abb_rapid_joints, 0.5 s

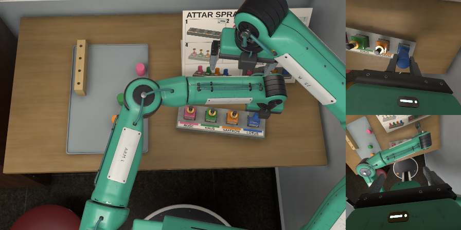R joints 144 15 -98 69 -42 112 -120, 490 -47 561, 0 1 -100, 0 -100 -1, 110. L joints 100 -7 -99 75 103 -83 81, 545 -177 115, -1 0 -100, 2 -100 0, 33. Torso joints 522. Base. Camera 101 60 1344, 32 3 -95, 11 -99 0
T_ROB_R: MoveAbsJ [143.5,14.8,-98.4,69.1,-42.3,112.1,-119.6], vmax, fine, tool0;
T_ROB_R: g_MoveTo 110.0;
T_ROB_L: MoveAbsJ [99.9,-6.8,-99.0,74.7,102.9,-82.8,81.0], vmax, fine, tool0;
T_ROB_L: g_MoveTo 33.1;
Set_torso [522.2];
Set_base [0.0,0.0,0.0];

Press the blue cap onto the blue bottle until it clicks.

T_ROB_L: MoveAbsJ [99.1,-6.8,-99.5,74.9,102.1,-82.1,81.2], vmax, fine, tool0;
T_ROB_L: g_MoveTo 21.8;
